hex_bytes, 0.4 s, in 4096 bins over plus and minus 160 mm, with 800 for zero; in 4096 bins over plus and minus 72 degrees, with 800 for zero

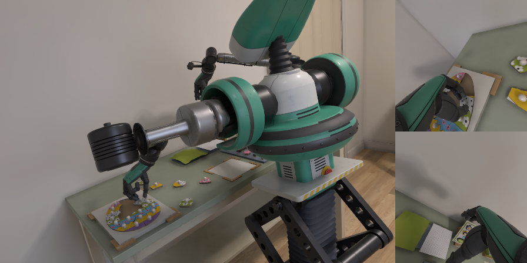R -12 232 1334, 0 100 0, -51 0 86, 96, tips 15 -12 123, 21 106 124, 4 106 125, -13 107 122, -28 104 102. L -290 464 889, 2 100 1, 99 -2 12, 17, tips 15 -31 125, 23 -62 125, 7 -63 125, -10 -41 62, -21 -40 56. Base. Camera 1354, -5 28 96, 99 17 0

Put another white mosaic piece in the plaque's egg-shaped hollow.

8008008008008008000008008008008008008008008008008008008008008008009DC7E86BB7FB7FBB9BD308008008008007F380080080080080180281C7F9801820800800800
